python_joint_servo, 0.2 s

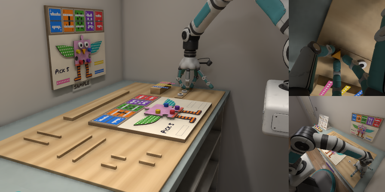R joints 42 42 85 0 52 -104, 516 -406 28, 0 0 -100, 46 89 0, 26, tips 0 -21 146, 113 -37 129, 12 17 147, -12 17 147, -113 -36 129. Torso joints 642. Base. Camera 174 867 336, 40 -88 -27, -91 -42 0
arm.servo_j([0.729, 0.733, 1.491, 0.003, 0.916, -1.820])
arm.gripper.move(0.026)
arm.move_thumb(0.000, -0.021, 0.146)
arm.move_index(0.113, -0.037, 0.129)
arm.move_middle(0.012, 0.017, 0.147)
arm.move_ring(-0.012, 0.017, 0.147)
arm.move_little(-0.113, -0.036, 0.129)
torso.move(0.642)
base.move(0.000, 0.000, 0.000)

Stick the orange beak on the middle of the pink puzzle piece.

arm.servo_j([0.728, 0.739, 1.491, 0.002, 0.911, -1.819])
arm.gripper.move(0.016)
arm.move_thumb(0.000, -0.017, 0.146)
arm.move_index(0.113, -0.036, 0.130)
arm.move_middle(0.009, 0.012, 0.147)
arm.move_ring(-0.009, 0.013, 0.147)
arm.move_little(-0.114, -0.037, 0.129)
